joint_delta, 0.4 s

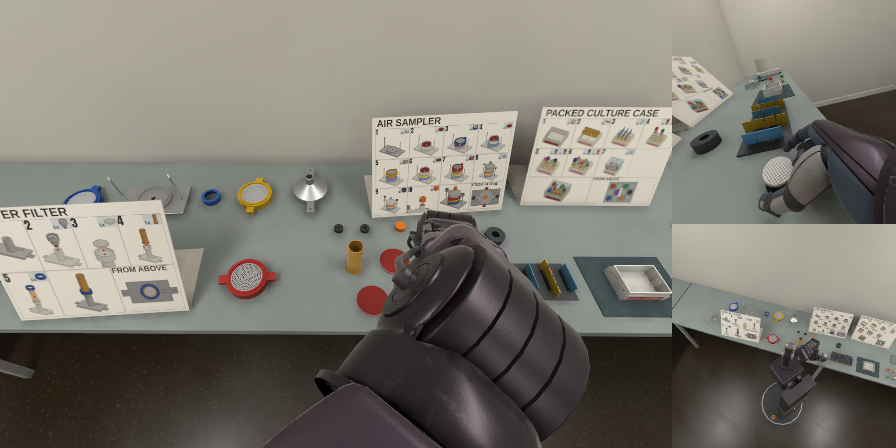R joints 22 50 -127 58 -134 60 75, 53 -570 876, 20 -77 -60, -97 -25 0, 39, tips 12 4 104, 13 75 105, 5 36 62, -9 34 56, -18 33 50. Torso joints 931. Base. Head -52 53. Camera 96 -62 1644, 38 -47 -80, -78 -62 0

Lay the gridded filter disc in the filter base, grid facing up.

R500500500500500500500489t500508500i500491500m500500500r500500501l500500500 B500500500
